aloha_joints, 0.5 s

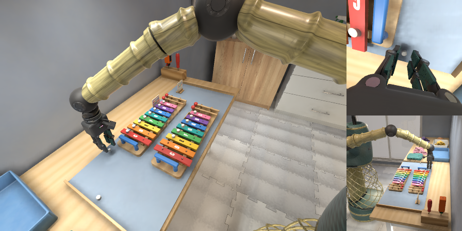R joints 110 -9 33 59 -33 -58 32, 895 138 58, -1 0 -100, -13 99 0, 29. Torso joints 591. Base. Camera 371 293 581, 50 -58 -64, -78 -62 -5
[1.911, -0.165, 0.573, 1.029, -0.578, -1.016, 0.564, 0.26, 0.591, 0.000, 0.000, 0.000]

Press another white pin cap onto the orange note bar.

[1.902, -0.167, 0.567, 1.030, -0.581, -1.000, 0.566, 0.26, 0.591, 0.000, 0.000, 0.000]
